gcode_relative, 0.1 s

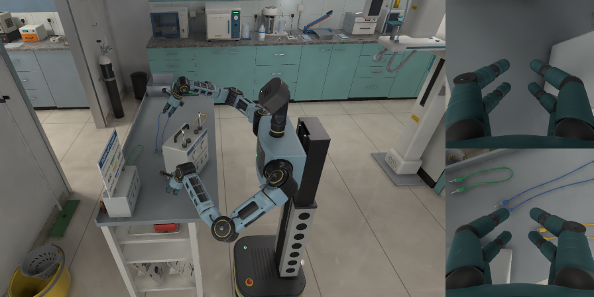R 590 -465 1131, 49 -21 -85, -33 -94 4, 25, tips 18 -21 131, 19 21 131, -19 20 131, -19 -20 131. L 542 -8 968, 41 -42 -81, -19 -91 38, 25, tips 19 21 131, 19 -21 131, -19 -21 131, -19 20 132. Base. Camera 324 981 1928, -3 -80 -60, -100 4 -1

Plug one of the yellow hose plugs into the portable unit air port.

T1 G91 G1 X-6.8 Y-11.1 Z-21.7 A2.7 B-0.1 C-6.9 S25.0
